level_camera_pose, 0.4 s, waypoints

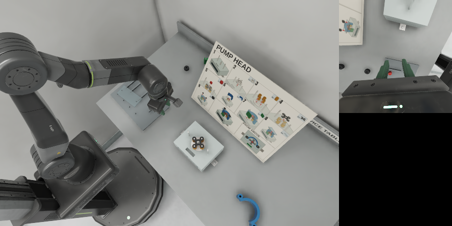R -145 827 368, 0 100 -1, -49 0 -87, 36. Camera 941, -14 91 38, 99 15 0
R464707342500600499451500413036

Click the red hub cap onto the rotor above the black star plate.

R446717362500600500430500428033
